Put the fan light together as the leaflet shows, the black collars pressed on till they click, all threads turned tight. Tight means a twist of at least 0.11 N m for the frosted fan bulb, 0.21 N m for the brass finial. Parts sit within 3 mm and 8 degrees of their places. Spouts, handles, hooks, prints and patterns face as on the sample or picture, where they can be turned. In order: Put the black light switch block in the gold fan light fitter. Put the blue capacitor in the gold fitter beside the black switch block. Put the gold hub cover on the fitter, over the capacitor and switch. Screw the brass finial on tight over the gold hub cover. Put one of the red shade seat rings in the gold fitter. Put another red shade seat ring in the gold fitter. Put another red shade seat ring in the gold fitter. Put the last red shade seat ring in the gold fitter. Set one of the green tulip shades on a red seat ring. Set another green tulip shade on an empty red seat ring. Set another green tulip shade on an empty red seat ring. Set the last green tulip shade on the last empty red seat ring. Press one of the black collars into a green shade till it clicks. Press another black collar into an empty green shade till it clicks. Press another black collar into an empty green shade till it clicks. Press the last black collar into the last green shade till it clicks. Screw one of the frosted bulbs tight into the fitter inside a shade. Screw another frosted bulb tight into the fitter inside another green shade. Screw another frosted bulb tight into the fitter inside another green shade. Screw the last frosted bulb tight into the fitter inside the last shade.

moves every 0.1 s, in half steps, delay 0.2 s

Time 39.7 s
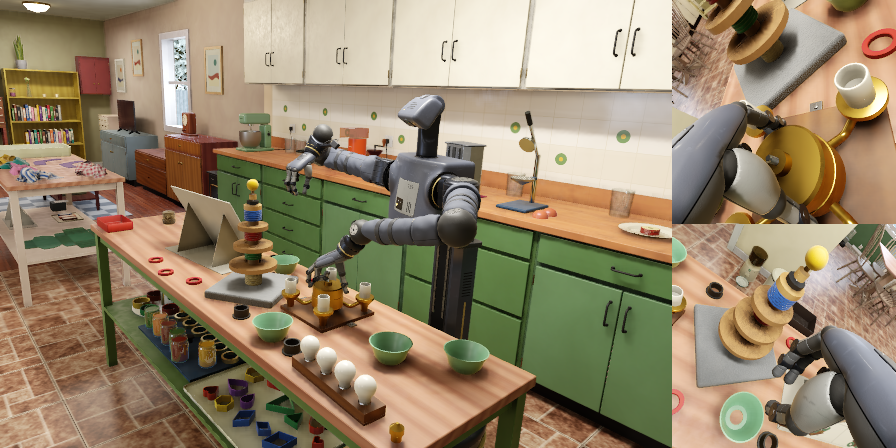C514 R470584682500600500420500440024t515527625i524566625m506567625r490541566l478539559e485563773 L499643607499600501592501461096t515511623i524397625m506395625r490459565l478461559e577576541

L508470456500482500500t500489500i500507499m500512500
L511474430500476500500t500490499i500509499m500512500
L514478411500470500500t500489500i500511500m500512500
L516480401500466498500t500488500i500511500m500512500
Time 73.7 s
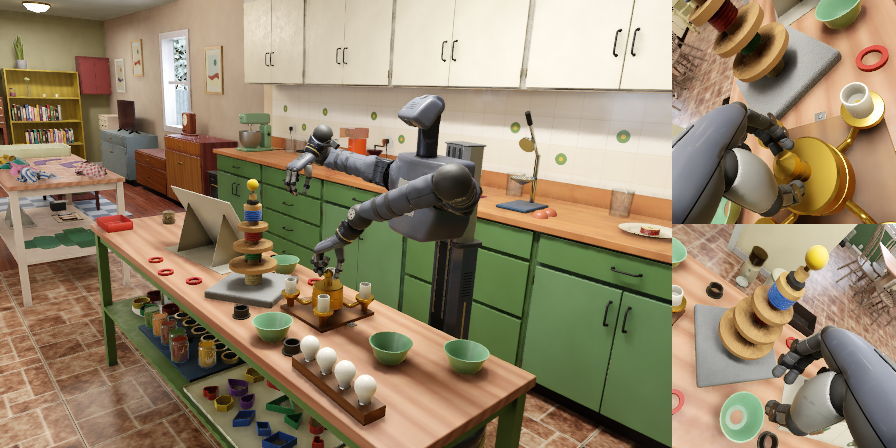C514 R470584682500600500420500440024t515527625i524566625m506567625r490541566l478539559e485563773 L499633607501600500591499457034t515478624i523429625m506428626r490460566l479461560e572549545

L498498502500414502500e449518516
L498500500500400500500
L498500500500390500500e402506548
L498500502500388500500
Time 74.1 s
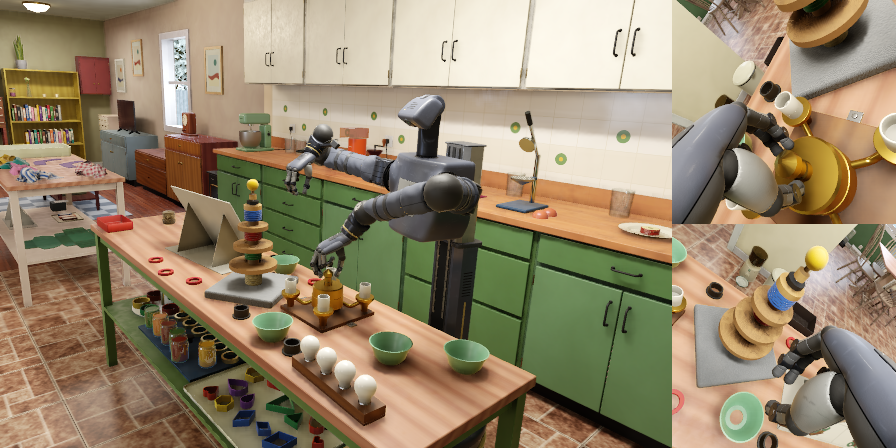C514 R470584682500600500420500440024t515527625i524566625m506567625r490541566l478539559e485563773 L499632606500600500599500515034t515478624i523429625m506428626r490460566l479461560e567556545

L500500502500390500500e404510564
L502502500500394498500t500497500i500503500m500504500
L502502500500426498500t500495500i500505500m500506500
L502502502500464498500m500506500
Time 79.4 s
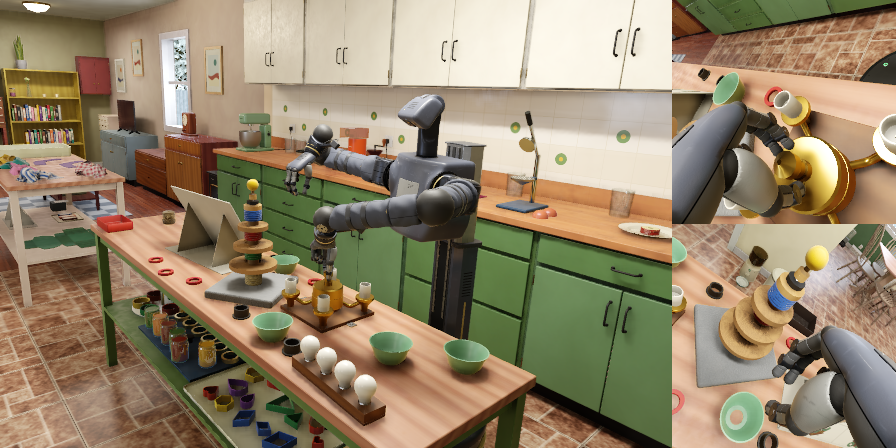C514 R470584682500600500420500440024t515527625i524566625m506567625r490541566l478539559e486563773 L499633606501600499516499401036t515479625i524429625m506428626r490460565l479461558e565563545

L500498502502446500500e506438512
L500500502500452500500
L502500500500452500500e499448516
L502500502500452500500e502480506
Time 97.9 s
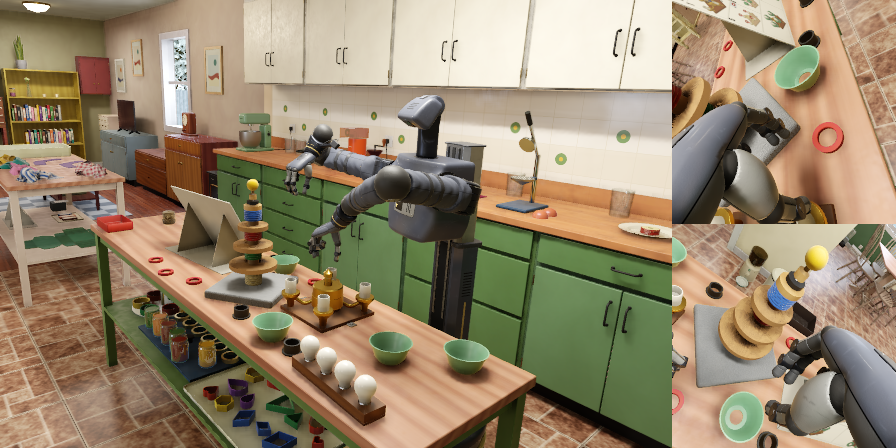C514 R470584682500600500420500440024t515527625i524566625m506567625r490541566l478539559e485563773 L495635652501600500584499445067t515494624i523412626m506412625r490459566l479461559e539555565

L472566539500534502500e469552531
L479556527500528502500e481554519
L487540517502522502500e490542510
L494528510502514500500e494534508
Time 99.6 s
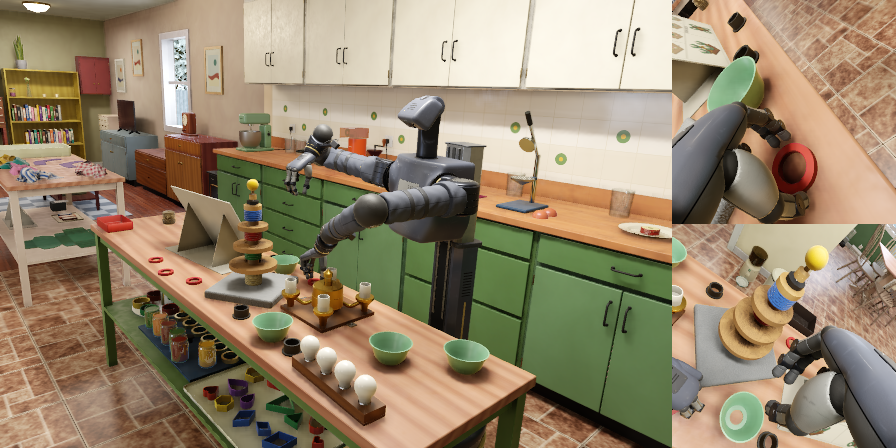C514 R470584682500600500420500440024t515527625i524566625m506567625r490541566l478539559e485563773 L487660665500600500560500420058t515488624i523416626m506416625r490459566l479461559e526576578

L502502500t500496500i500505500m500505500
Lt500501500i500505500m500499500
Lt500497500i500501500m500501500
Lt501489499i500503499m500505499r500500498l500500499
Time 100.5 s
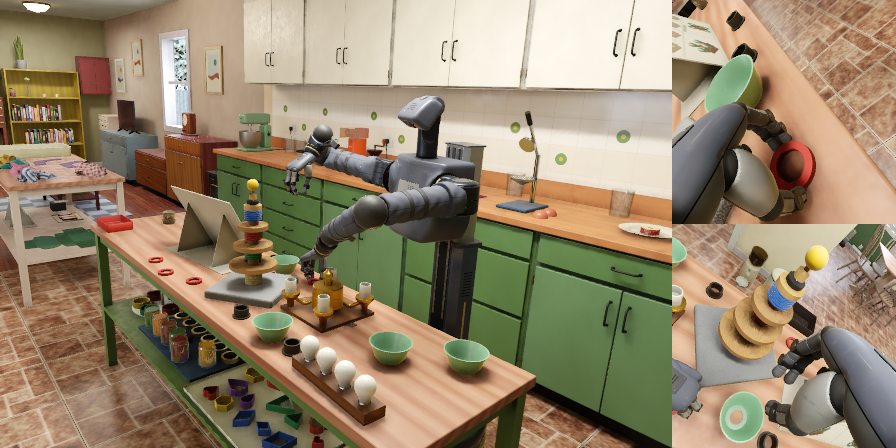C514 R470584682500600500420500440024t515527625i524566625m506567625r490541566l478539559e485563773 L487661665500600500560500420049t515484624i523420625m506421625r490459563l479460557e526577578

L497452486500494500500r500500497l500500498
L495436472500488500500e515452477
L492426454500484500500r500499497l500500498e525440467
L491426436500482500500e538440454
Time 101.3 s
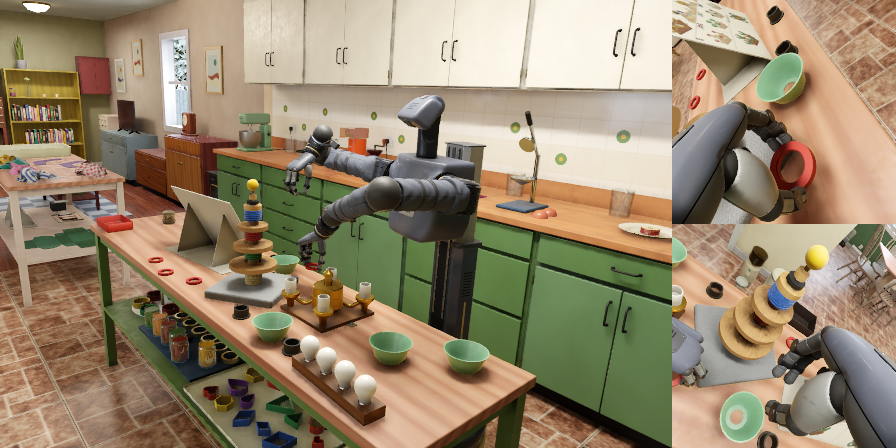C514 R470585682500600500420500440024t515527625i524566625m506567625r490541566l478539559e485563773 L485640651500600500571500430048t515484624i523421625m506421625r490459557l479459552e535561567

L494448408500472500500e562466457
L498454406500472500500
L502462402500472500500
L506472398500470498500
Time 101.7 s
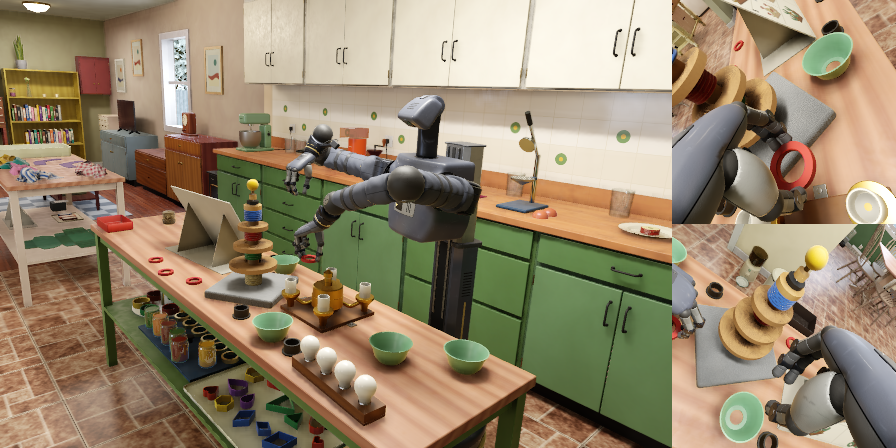C514 R470584682500600500420500440024t515527625i524566625m506567625r490541566l478539559e485563773 L483628632500600500583500445048t515484624i523421625m506421625r490458557l478458551e548553557

L514486395498468498500
L520498397498466500500e569504467
L526510399500466500500e571508469
L530520405500464500500e567516473
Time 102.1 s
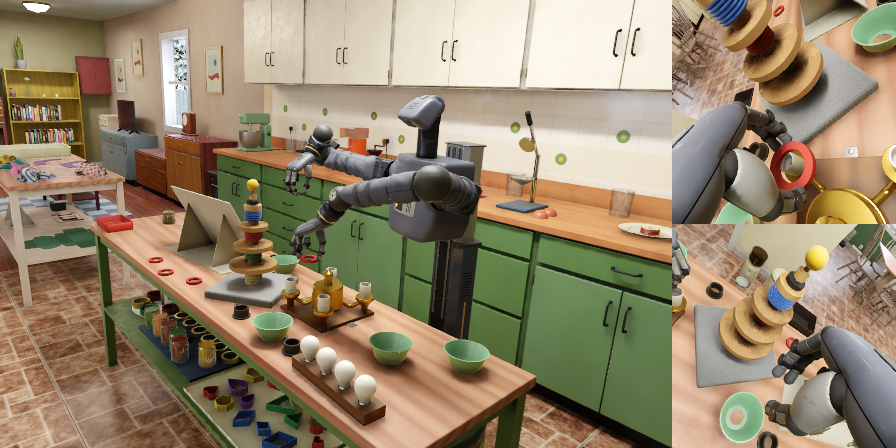C514 R470584682500600500420500440024t515527625i524566625m506567625r490541566l478539559e485563773 L484621611500600500594500465048t515484624i523421625m506421625r490458557l478458551e563551548

L532532411500464500500e563526475
L533536419498466500500e553528482
L529536435498470498500
L524534451500476498500
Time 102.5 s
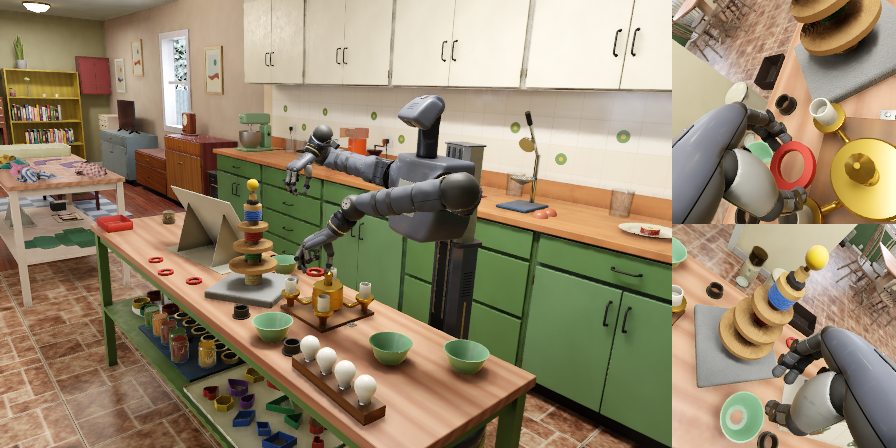C514 R470584682500600500420500440024t515527625i524566625m506567625r490541566l478539559e485563773 L490625590500600501600500490048t515484624i523421625m506421625r490458557l478458551e578555542

L517526469500482500500
L511518482500488500500
L504508492
L502504498498498500500
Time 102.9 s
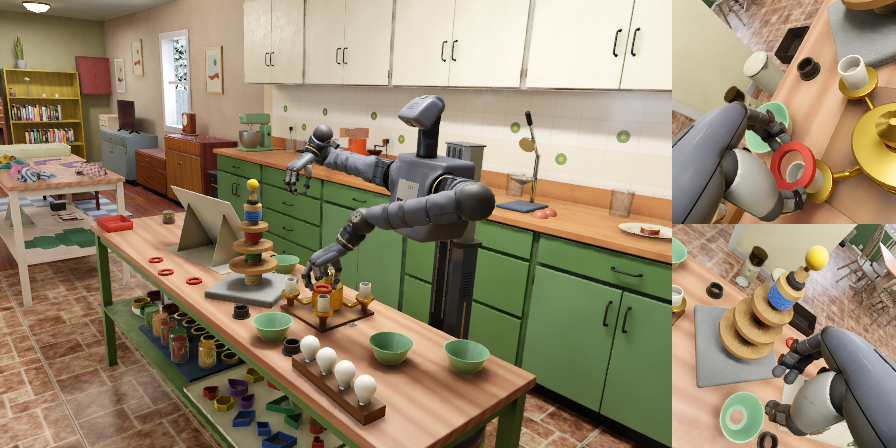C514 R470584682500600500420500440024t515527625i524566625m506567625r490541566l478539559e485563773 L496632579500600501600500509048t515484624i523421625m506421625r490458557l478458551e586560540

hold
hold
hold
L500504500502500498500
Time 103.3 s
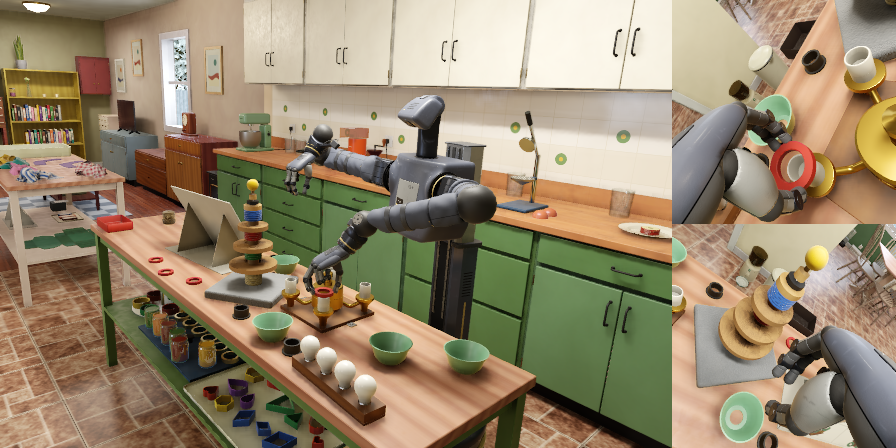C514 R470584682500600500420500440024t515527625i524566625m506567625r490541566l478539559e485563773 L497634578500600500599500512048t515484624i523421625m506421625r490458557l478458551e586561539

L500508500504500496500
L500512500
L500512500502500498500
L500512500t503482497i499509499r500499499
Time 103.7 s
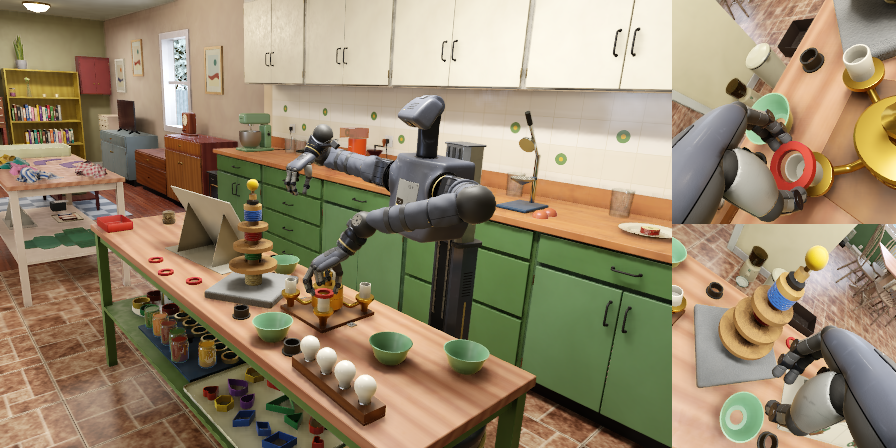C514 R470584682500600500420500440024t515527625i524566625m506567625r490541566l478539559e485563773 L497635578502600501599498512048t515484624i523421625m506421625r490458557l478458551e586561539

L500510500
L500510500
L500512500
L500512500
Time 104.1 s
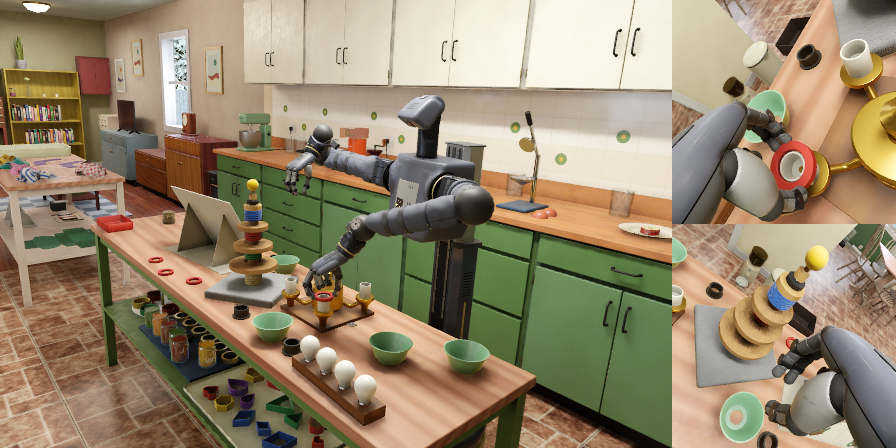C514 R470584682500600500420500440024t515527625i524566625m506567625r490541566l478539559e485563773 L497637578502600502599497512048t516484624i523421625m506421625r490457556l478458551e585562539

L500510500
L500510500t500482497
L500512500
L500512500
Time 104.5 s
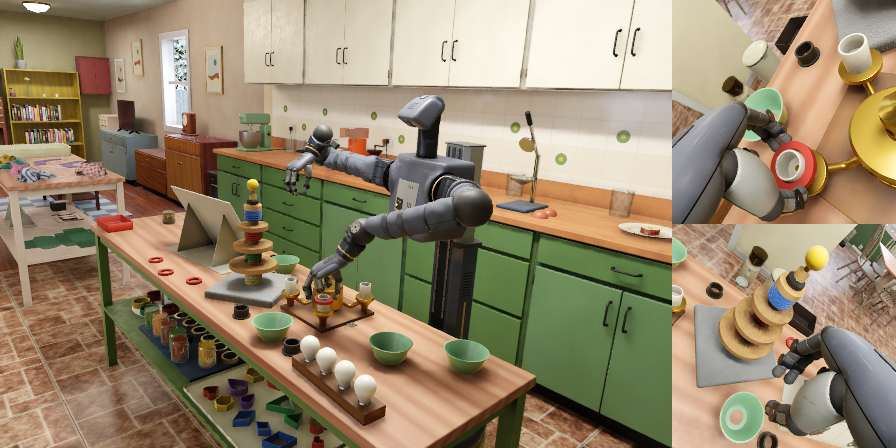C514 R470584682500600500420500440024t515527625i524566625m506567625r490541566l478539559e485563773 L496640578502600502599497512048t516484624i523421625m506421625r490457556l478458551e584563539

L500512500
L500512500
L502512500e498498500
L502510500
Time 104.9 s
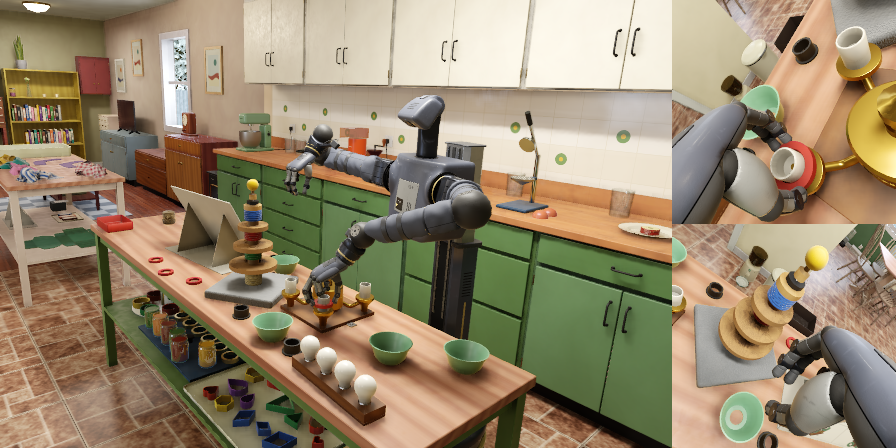C514 R470584682500600500420500440024t515527625i524566625m506567625r490541566l478539559e485563773 L496643578502600502599497512048t515484624i523421625m506421625r490457556l478458551e584564539

L500510502
L500510502
L500510500
hold
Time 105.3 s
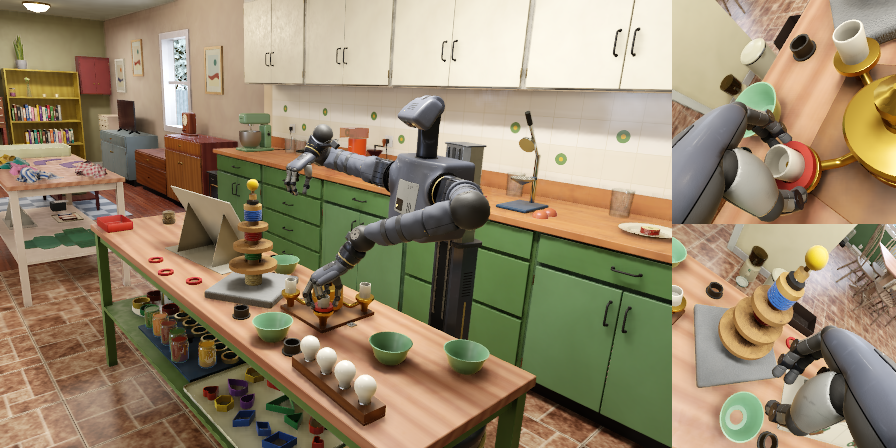C514 R470584682500600500420500440024t515527625i524566625m506567625r490541566l478539559e485563773 L497645578502600502599497512048t515484624i523421625m506421625r490457556l478458551e583564540

L500502500
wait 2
Lt501487498i500507499m500506499
Lt500495500i500502500m500502500
L500500500t500501500i500499500m500499500
Lt500502500i500498500m500498500
Lt500503500i500497500m500497500
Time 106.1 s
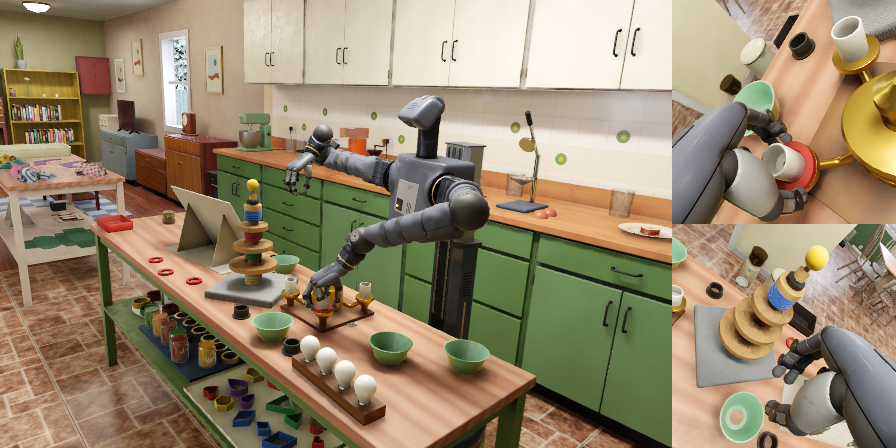C514 R470584682500600500420500440024t515527625i524566625m506567625r490541566l478539559e485563773 L497646578502600502599497512051t515486624i524420625m506421625r490457556l478458551e583565540

Lt500504500i500496500m500496500
Lt500506500i500495500m500495500r500502504l500501502
Lr500501504l501502505
Lr500500505l500501503
Lr500501505l500500502
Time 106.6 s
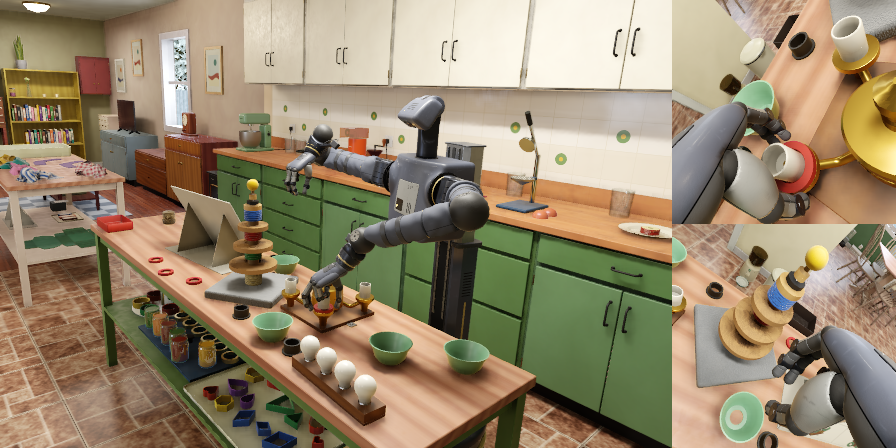C514 R470584682500600500420500440024t515527625i524566625m506567625r490541566l478539559e485563773 L497646578502600502599497512062t515491624i524415625m506415625r490459558l478459553e583565540

Lr500501505l500500502
Lr500501503
L500496500r500500502l500500502
L500488500
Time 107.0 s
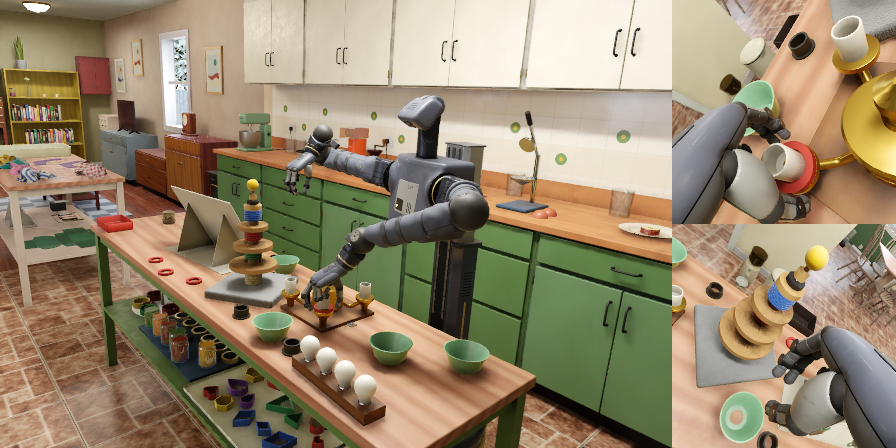C514 R470584682500600500420500440024t515527625i524566625m506567625r490541566l478539559e485563773 L497646578502600502599497512064t515493624i524414625m506414625r490460564l478460556e583565540

L500478500l500500502
L500468500l501500501
L500460502t500501500i500499500m500498500
L502450508500494500500l501501501
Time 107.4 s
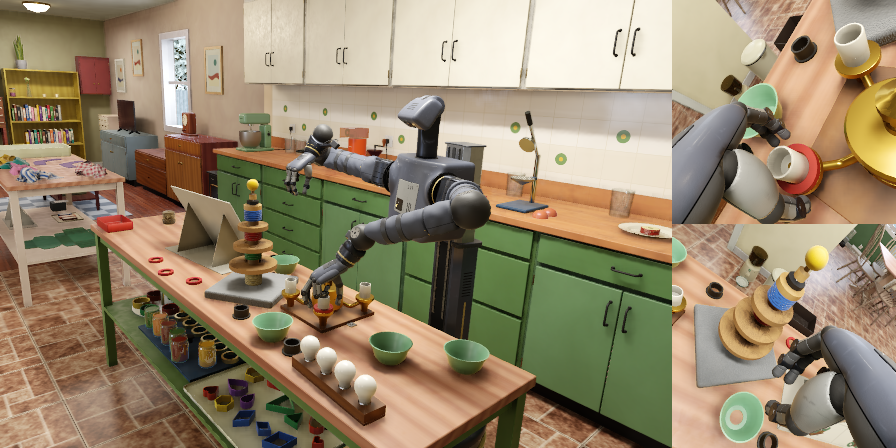C514 R470584682500600500420500440024t515527625i524566625m506567625r490541566l478539559e485563773 L497643578502600502599497512064t515493624i524414625m506414625r490460566l478460558e583564539

L503442520500488500500i500499500e498472504
L506436542498482502500e482466509
L506432562498480502500
L509436574498482500500
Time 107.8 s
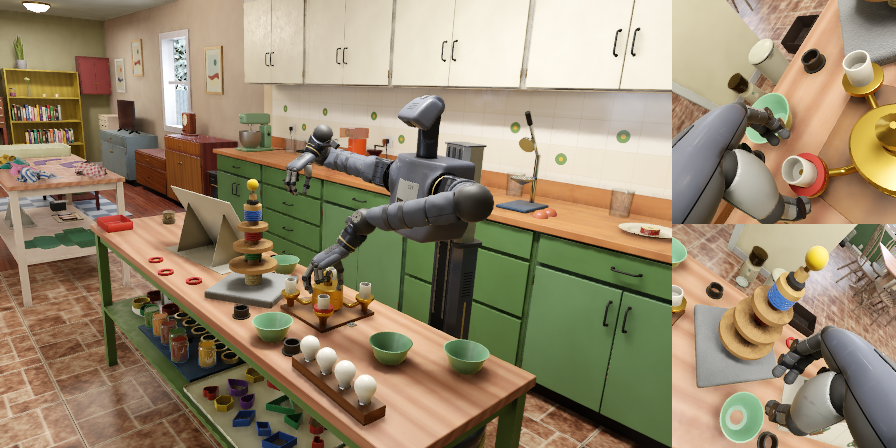C514 R470584682500600500420500440024t515527625i524566625m506567625r490541566l478539559e485563773 L497632581502600502598498518066t515494624i524413625m506412625r490460566l479461560e585560540

L509438578498486500500
L509448572498490500500
L508456560e461460524
L506468542500498500500
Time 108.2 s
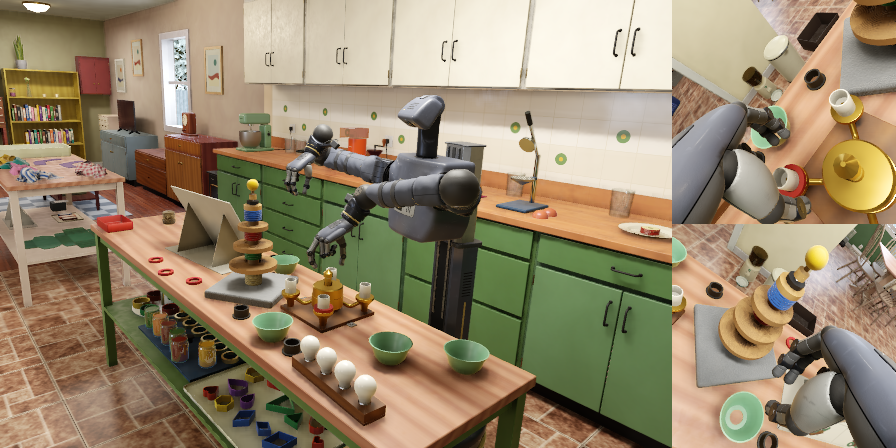C514 R470584682500600500420500440024t515527625i524566625m506567625r490541566l478539559e485563773 L499618596500600500595500530066t515494624i524413625m506412625r490460566l479461560e576552543

L503478526
L500490512
L500498504
hold
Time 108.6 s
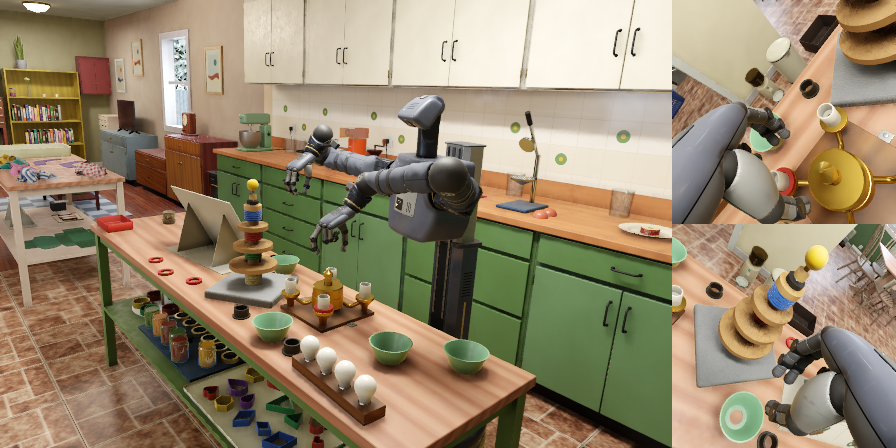C514 R470584682500600500420500440024t515527625i524566625m506567625r490541566l478539559e485563773 L500612604500600500595500532066t515494624i524413625m506412625r490460566l479461560e570546547

L500500500
hold
B500500496
B500500489
B500500480
B500500473
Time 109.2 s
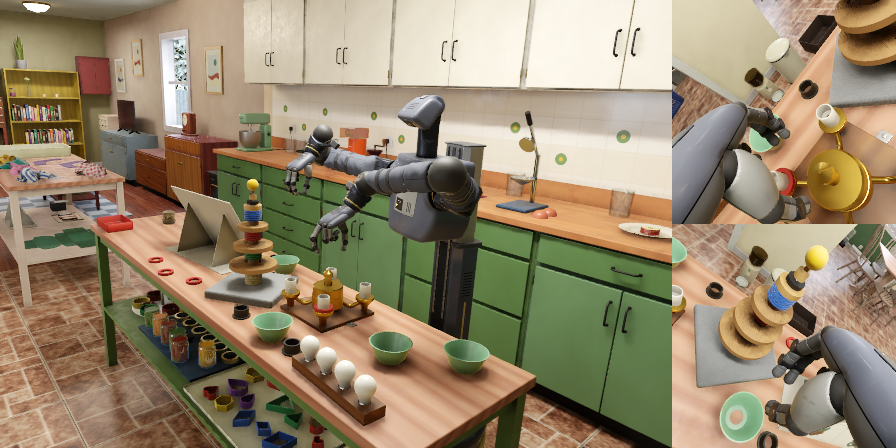C514 R470584682500600500420500440024t515527625i524566625m506567625r490541566l478539559e486563774 L499612605500600500595500531066t515494624i524413625m506412625r490460566l479461560e569545548

B500500465
R500500502 L500500502 B500500458
B500500451
B500500445
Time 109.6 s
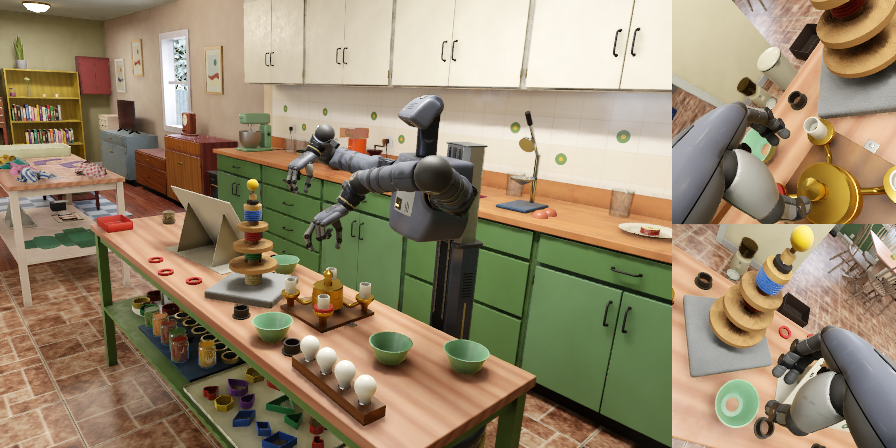C514 R471584691500600500416500446024t515527625i524566625m506567625r490541566l478539559e493563781 L494612612500600500597500524066t515494624i524413625m506412625r490460566l479461560e559545549

L498500502 B500500439
R502500502 B500500434
B500500430
B500500425
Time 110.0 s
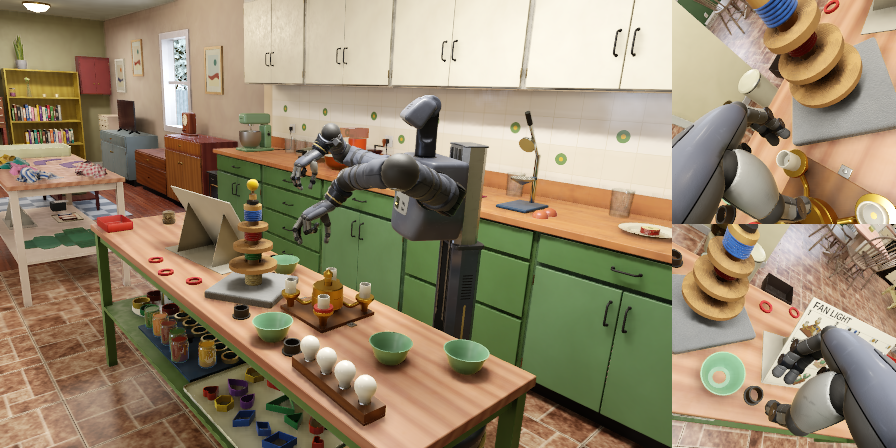C514 R474584710500600500408500460024t515527625i524566625m506567625r490541566l478539559e511563795 L484612628500600500600500508066t515494624i524413625m506412625r490460566l479461560e539545556

R500498502 B500500421
B500500419
B500500417
B500500415
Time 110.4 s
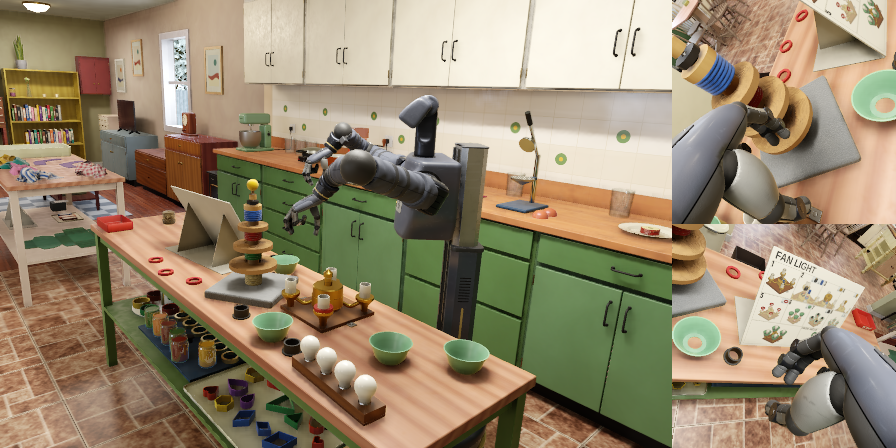C514 R484584735500600500402500482024t515527625i524566625m506567625r490541566l478539559e538563810 L476612652501600500599499486066t515494624i524413625m506412625r490460566l479461560e513545570

L502498500 B500500414
R502500500 B500500415
B500500416
L500500500 B500500418
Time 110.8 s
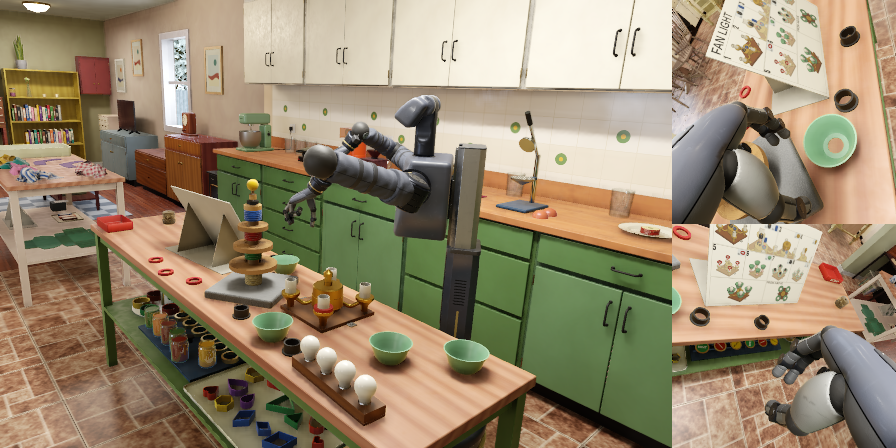C514 R501584759500600500400500507024t515527625i524566625m506567625r490541566l478539559e573563818 L473612681501600500592499462066t515494624i524413625m506412625r490460566l479461560e488545593

B500500420
B500500423
B500500427
R500500498 B500500432
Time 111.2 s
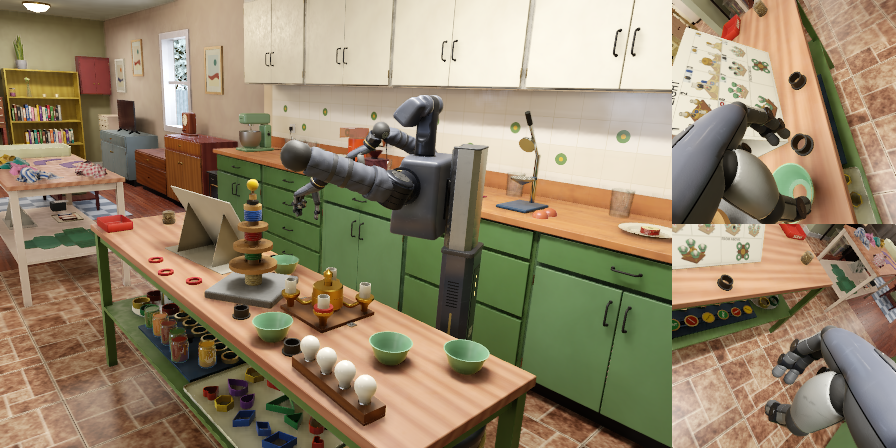C514 R523584779500600500405500531024t515527625i524566625m506567625r490541566l478539559e607563818 L477612710500600500580499441066t515494624i524413625m506412625r490460566l479461560e470545620

L500500498 B500500437
B500500443
B500500449
R498500500 B500500455
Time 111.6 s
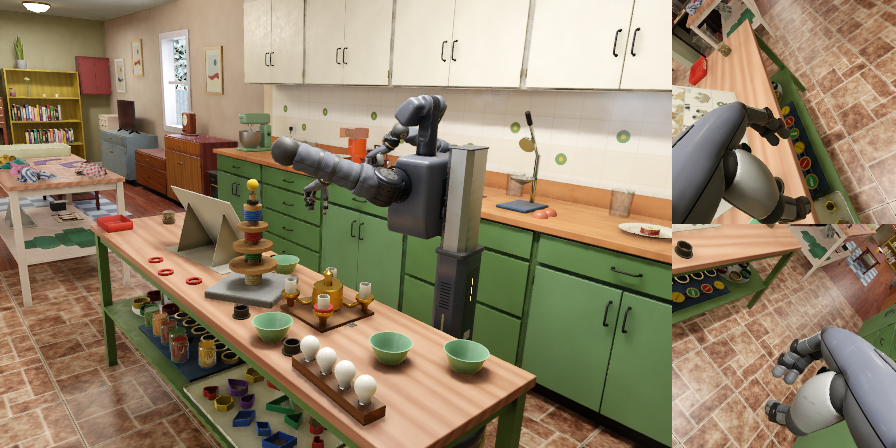C514 R545584790500600500413500550024t515527625i524566625m506567625r490541566l478539559e635563812 L486612733500600500567499425066t515494624i524413625m506412625r490460566l479461560e461545646

B500500462
B500500470
L498500498 B500500478
R498498498 B500500486
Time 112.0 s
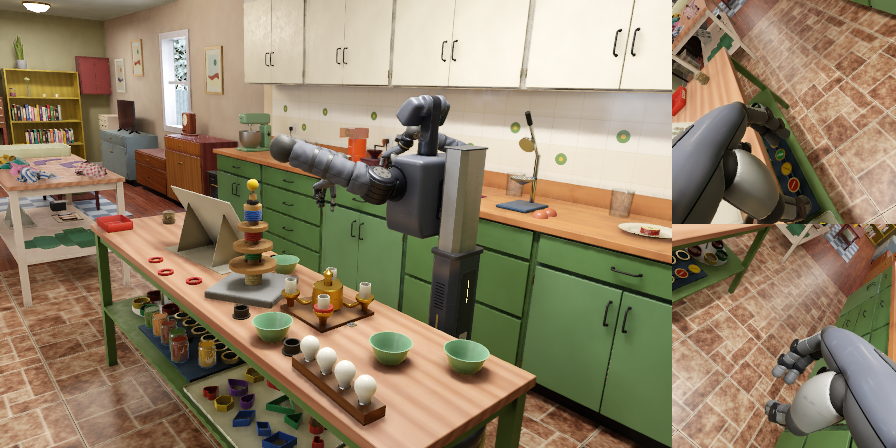C514 R561585795500600500421500561024t515527625i524566625m506567625r490541566l478539559e653563804 L494612746500600500556499417066t515494624i524413625m506412625r490460566l479461560e457545664

L498500496 B500500493
R498500498 B503500499
B509500500
B518500500
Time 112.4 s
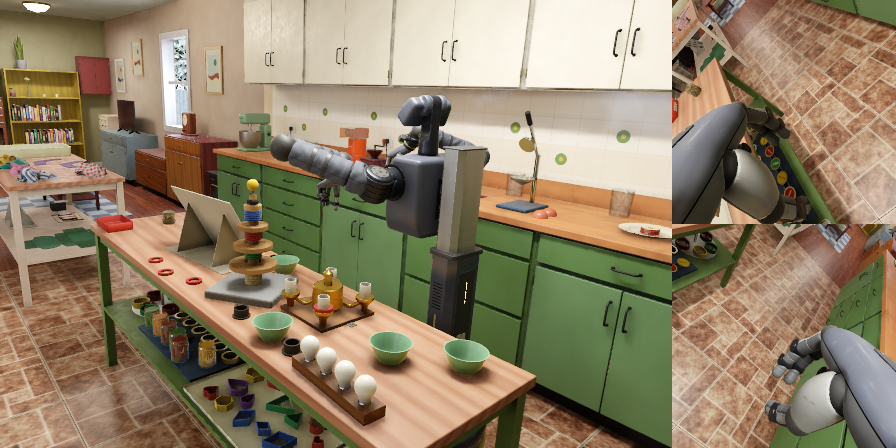C514 R566584796500600500424500565024t515527625i524566625m506567625r490541566l478539559e659563801 L497612750500600500552500414066t515494624i524413625m506412625r490460566l479461560e457546670

L498502504500500500500 B526500500
R496502506 B534500500
B541500500
B548500500
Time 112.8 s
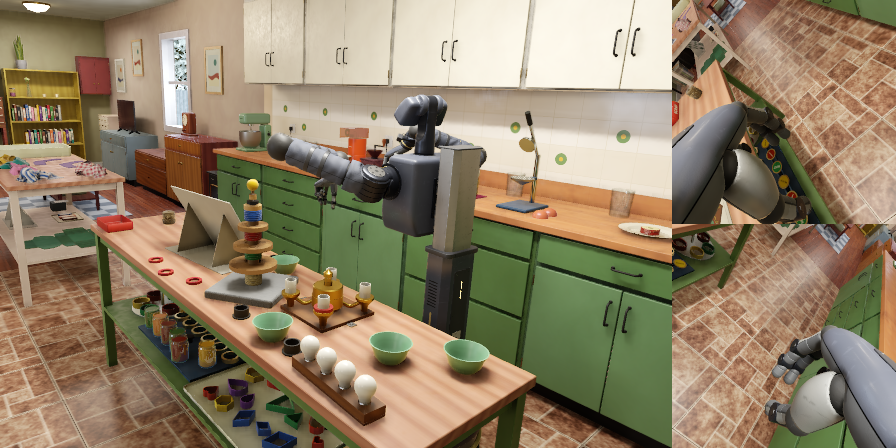C514 R562584801500600500424500565024t515527625i524566625m506567625r490541566l478539559e655563807 L493612755500600500552500414066t515494624i524413625m506412625r490460566l479461560e453546675

B553500500
B558500499
B563500499
B567500499
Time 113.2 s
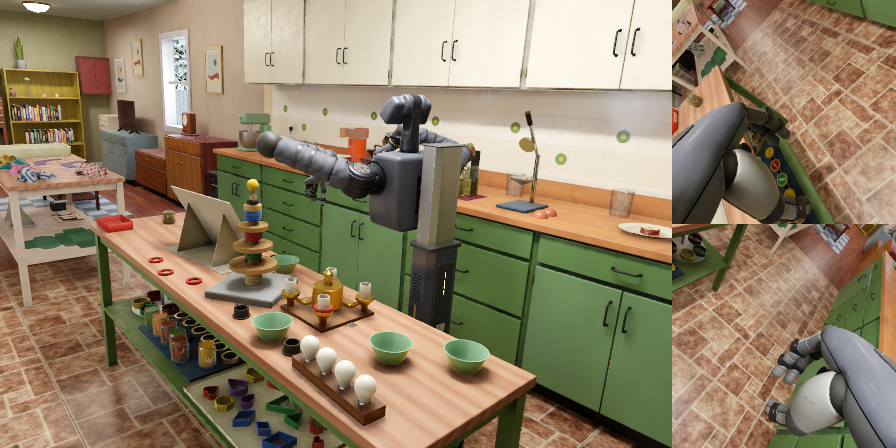C514 R550584817500600500424500565024t515527625i524566625m506567625r490541566l478539559e643563822 L481612771500600500552500414066t515494624i524413625m506412625r490460566l479461560e441546691

B570500499
B572500499
B573500499
B572500499
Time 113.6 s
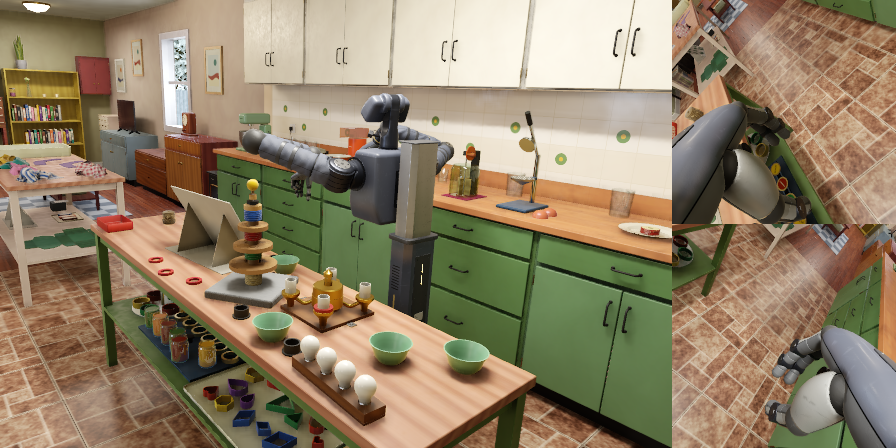C514 R533584839500600500424500565024t515527625i524566625m506567625r490541566l478539559e626563844 L464612794500600500551500414066t515494624i524413625m506412625r490460566l479461560e424546714

B571500499
B569500499
B567500499
B563500499
